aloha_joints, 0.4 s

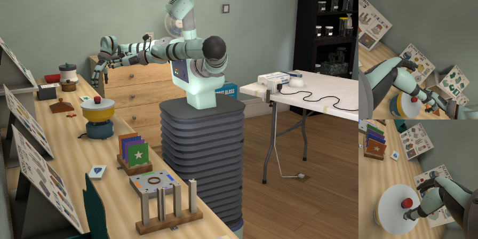R joints 71 57 -42 120 98 -95 64, 471 -102 260, 0 0 -100, 79 61 0, 65, tips 12 1 105, 18 78 106, 4 79 106. L joints -63 128 84 137 -163 36 6, 432 84 413, 28 -96 -5, -90 -28 33, 81, tips 13 10 103, 18 -89 104, 3 -89 105. Torso joints 249. Base. Camera 923 1859 783, -38 -86 -34, -91 41 -2
[-1.092, 2.237, 1.458, 2.398, -2.851, 0.634, 0.113, 1.00, 0.013, 0.010, 0.103, 0.018, -0.089, 0.104, 0.003, -0.089, 0.105, 1.240, 0.998, -0.738, 2.090, 1.716, -1.650, 1.120, 0.81, 0.012, 0.001, 0.105, 0.018, 0.078, 0.106, 0.004, 0.079, 0.106, 0.249, 0.000, 0.000, 0.000]

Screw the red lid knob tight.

[-1.094, 2.238, 1.458, 2.398, -2.854, 0.635, 0.115, 1.00, 0.013, 0.010, 0.103, 0.018, -0.089, 0.104, 0.003, -0.089, 0.105, 1.239, 1.035, -0.627, 2.110, 1.969, -1.643, 0.819, 0.87, 0.013, -0.002, 0.105, 0.017, 0.080, 0.106, 0.004, 0.080, 0.106, 0.249, 0.000, 0.000, 0.000]
